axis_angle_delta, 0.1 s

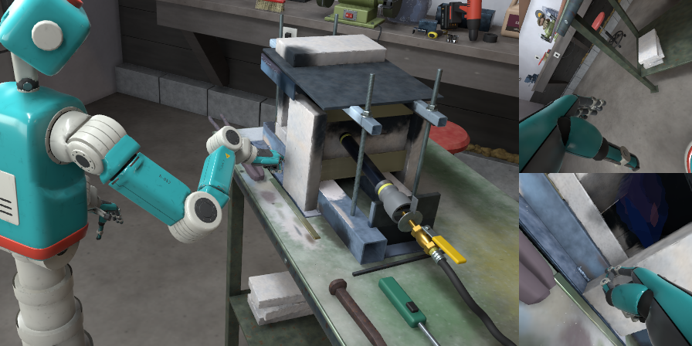R 400 -344 900, 27 -26 -93, 66 -65 38, 0, tips 22 51 62, 20 74 80, 4 26 42, -6 25 39, -15 25 36. L 207 -7 750, 0 0 -100, -100 0 0, 63, tips 10 8 81, 14 -69 82, 3 -70 83, -8 -70 80, -19 -69 68. Camera -620 -773 1516, 80 37 -48, 44 -90 5

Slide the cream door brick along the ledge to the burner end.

right position: -0.6 -0.3 0.1; rotation: 0.51 -0.04 -0.86 0.5; thumb: 0.0 0.0 0.0; index: -0.4 -0.1 0.0; middle: 0.0 0.0 0.0; ring: 0.0 0.0 0.0; little: 0.0 0.0 0.0
left position: 0.0 0.0 0.0; rotation: -0.62 -0.77 0.15 0.1
